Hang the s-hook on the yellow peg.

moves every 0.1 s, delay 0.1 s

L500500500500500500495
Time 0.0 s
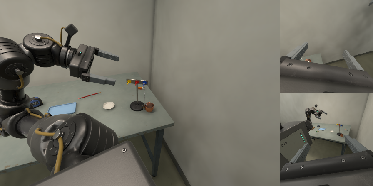C533 R592536253428517567566490574110e631571163 L481546348594532511501529404110e392582328

L501502505499497501500e497496496
L502504513497494502487e492488490
L504506521494489503500e492484492
L506509528492485504492e496482501
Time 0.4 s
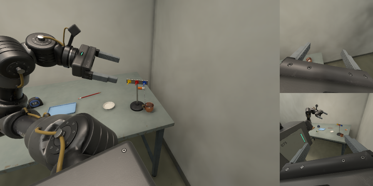C533 R592537253428517567566490574110e631571163 L482547352593534515506526404097e390580326

L508511531492483504500e496477501
L508512532492483504492e495473499
L507512530492483505500e498474503
L508513529492483505491e502470511
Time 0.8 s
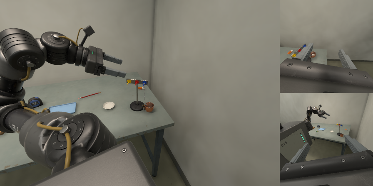C533 R592536253428517567566490574110e631571163 L485552364585542531527515405081e388571325

L509513529492483505500e503468512
L509514528491482504492e504463508
L509514527491482504500e506462511
L509514525492483504492e512463516
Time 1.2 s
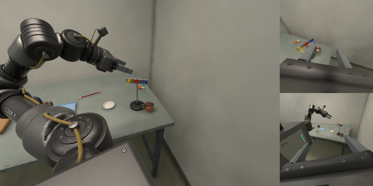C533 R592536253428517567566490574110e631571163 L488557376573552544549506413064e389558329

L510516525492483505500e516462520
L511517524492482505492e519458520
L511518523492482505500e524458521
L511517521491483504492e528459521
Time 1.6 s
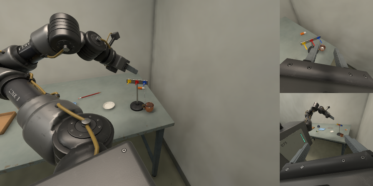C533 R592536253428517567566490574110e631571163 L492564386557563553568500427048e395542337

L511518520491483504500e532461522
L511519519492483505496e536459521
L512520517492483505500e540462521
L513520516492483505500e543466521
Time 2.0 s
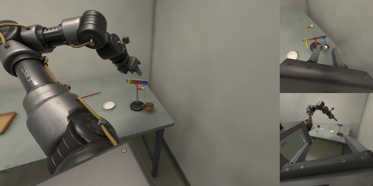C533 R592536253428518567566490574110e631571163 L497572395539573557584497446036e408525346

L512522515492483505500e546465517
L512523514491483505500e549467515
L511522512492485504500
L510522509493486504500
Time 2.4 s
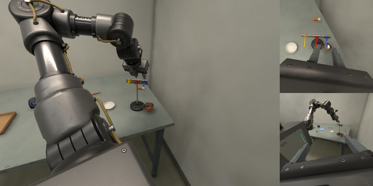C533 R592536253428517567566490574110e631571163 L502581401520582554595498468036e428511354

L507519506494488503500
L504515504496492502500
L502508502498495501500
L500503500
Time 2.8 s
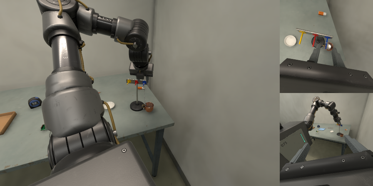C533 R592536253428517567566490574110e630571163 L505588403509586550599500483036e442507359

hold
hold
L500501500
L501508504
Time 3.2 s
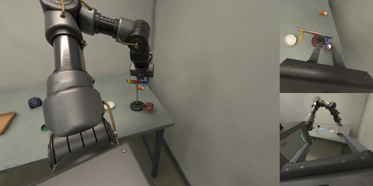C533 R592536253428517567566490574110e631571163 L505588404508586550599500484036e444506359

L502515509
L502521513
L502524514
L502521512
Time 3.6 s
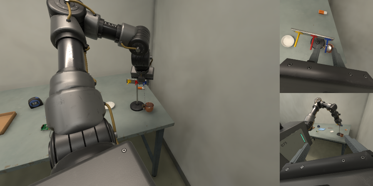C533 R592536253428517567566490574110e631571163 L506595407508587549599500484036e445510362

L502515508
L501509505
L500505502
L500502501
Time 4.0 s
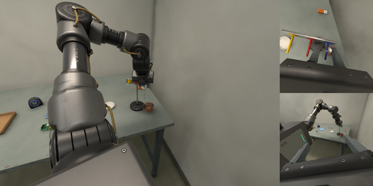C533 R592536253428517567566490574110e631571163 L506601411508587550599500484036e447514365

hold
hold
L500500500500500500473
hold
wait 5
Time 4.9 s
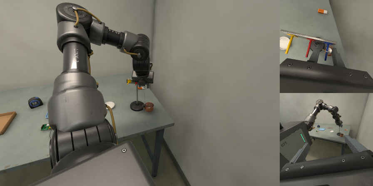C533 R592536253428517567566490574110e631571163 L506601411508586550599500484036e447515366

hold
hold
hold
hold
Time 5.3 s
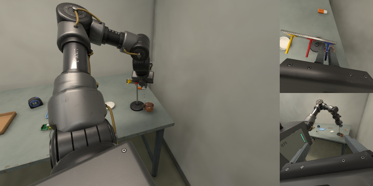C533 R592536253428517567566490574110e631571163 L506601411508586550599500484014e447515366

hold
L500499499
L500498497
L499497492
L498497488
L497497485
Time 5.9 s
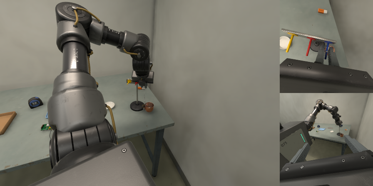C533 R592536253428517567566490574110e631571163 L506601409508586550599500484014e447514365

L496497483
L496498483
L494498486
L486498490
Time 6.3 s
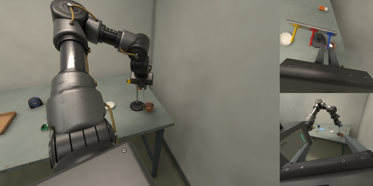C533 R592536253428517567566490574110e631571163 L505600403508586550599500484014e445512364

L477498494
L470499498
L466500503
L465501506
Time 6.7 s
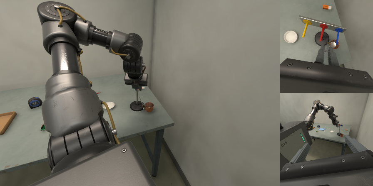C533 R592536253428517567566490574110e630571163 L497599400508586550599500484014e435515361

L468500508
L475500509
L484501510
L492501511
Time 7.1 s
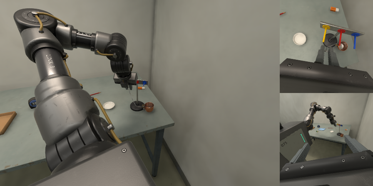C533 R592536253428517567566490574110e631571163 L484599403508586550599500484014e423518355

L498501509
L501501505
hold
L500499500
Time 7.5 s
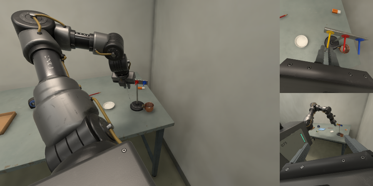C533 R592536253428517567566490574110e631571163 L482600407508587549599500484014e422519355

hold
hold
hold
hold
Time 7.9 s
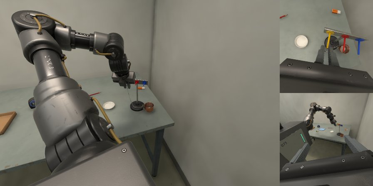C533 R592536253428517567566490574110e631571163 L482600407508586550599500484014e422519355

hold
L500500503
L501501507
L501502509
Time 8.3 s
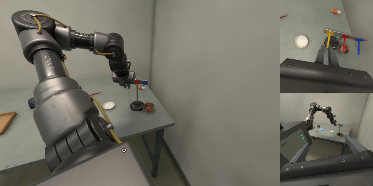C533 R592536253428517567566490574110e631571163 L482600407508586550599500484014e422519355

L502502509
L502501511
L502501512
L502501511
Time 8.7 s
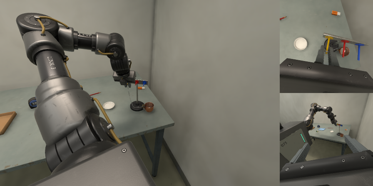C533 R592536253428517567566490574110e631571163 L483600411508587549599500484014e423521357

L501501508
L501502504
L500502501
L500501501
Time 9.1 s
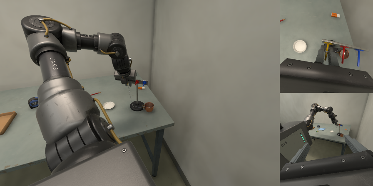C533 R592536253428517567566490574110e631571163 L483601415508587549599500484014e424522358

hold
L500500500
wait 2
L500499499500500500523
hold
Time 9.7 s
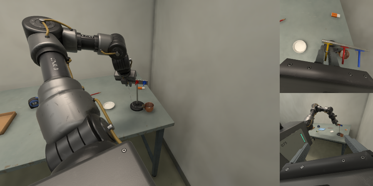C533 R592536253428517567566490574110e631571163 L483601415508586550599500484014e424523358

L500500500
hold
hold
hold
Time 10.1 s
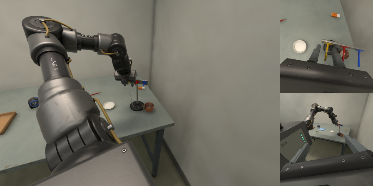C533 R592536253428517567566490574110e631571163 L483601415508586550599500484037e424523358

L500496497
L499488493
L498477487
L497466481
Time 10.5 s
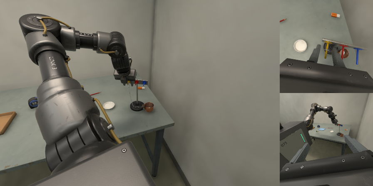C533 R592536253428517567566490574110e631571163 L483598413508587550599500484037e424521357

L496462478
L496463479
L497471483
L498481489
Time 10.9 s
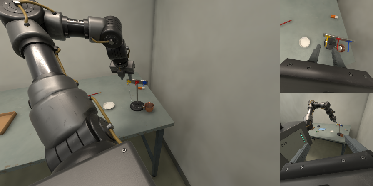C533 R592536253428517567566490574110e631571164 L481583405508586550599500484037e421512350

L499490495
hold
hold
hold
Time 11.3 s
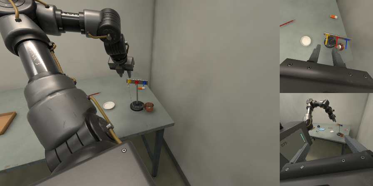C533 R592536253428517567566490574110e631571163 L481580403508586550599500484037e421508346

hold
hold
hold
hold
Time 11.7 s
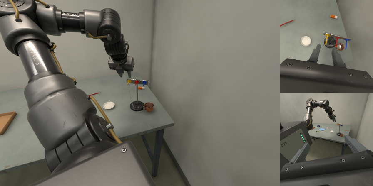C533 R592536253428517567566490574110e631571163 L481580403508586550599500484037e421508346

hold
hold
hold
hold
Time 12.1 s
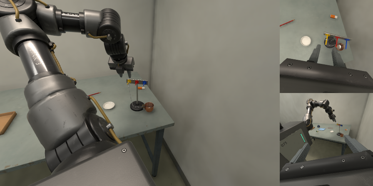C533 R592536253428517567566490574110e631571163 L481580403508586550599500484037e421508346

done
